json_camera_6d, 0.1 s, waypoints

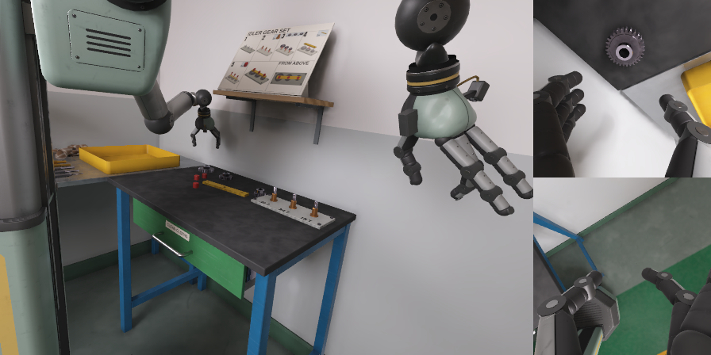R 262 7 426, 28 86 42, 41 28 -87, 50, tips 0 -35 145, 23 102 129, 0 33 147, -23 103 129. L -303 -171 1379, -7 81 58, -99 1 -13, 96, tips 0 57 145, 23 -56 147, 0 -56 147, -23 -56 147. Base. Camera 1153, 11 -96 -25
{"right": {"position": [0.262, 0.007, 0.426], "rotation": [0.866, -0.417, 0.277, 0.412, 0.282, -0.866], "gripper": 0.050, "thumb": [0.000, -0.035, 0.145], "index": [0.023, 0.102, 0.129], "middle": [0.000, 0.033, 0.147], "ring": [-0.023, 0.103, 0.129]}, "left": {"position": [-0.303, -0.171, 1.379], "rotation": [0.114, 0.584, -0.804, -0.991, 0.010, -0.133], "gripper": 0.096, "thumb": [0.000, 0.057, 0.145], "index": [0.023, -0.056, 0.147], "middle": [0.000, -0.056, 0.147], "ring": [-0.023, -0.056, 0.147]}, "base": [0.000, 0.000, 0.000]}

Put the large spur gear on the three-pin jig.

{"right": {"position": [0.263, 0.008, 0.426], "rotation": [0.861, -0.426, 0.278, 0.419, 0.285, -0.862], "gripper": 0.050, "thumb": [0.000, -0.034, 0.145], "index": [0.023, 0.103, 0.129], "middle": [0.000, 0.033, 0.147], "ring": [-0.023, 0.103, 0.129]}, "left": {"position": [-0.301, -0.169, 1.381], "rotation": [0.174, 0.563, -0.808, -0.981, 0.027, -0.192], "gripper": 0.096, "thumb": [0.000, 0.058, 0.145], "index": [0.023, -0.056, 0.147], "middle": [0.000, -0.056, 0.147], "ring": [-0.023, -0.055, 0.147]}, "base": [0.000, 0.000, 0.001]}
